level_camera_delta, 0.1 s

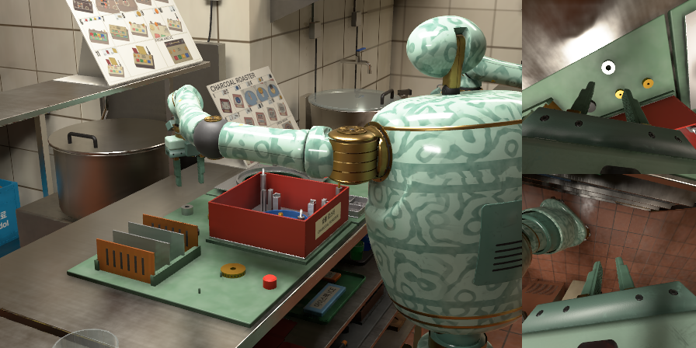R 551 530 1808, 1 100 0, 10 0 99, 25. L -194 602 1727, 1 100 -1, 93 -1 37, 50. Base. Camera 1567, 0 32 95, 100 1 0

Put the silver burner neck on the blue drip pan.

R500500500 L487530510501502501500 B500500500
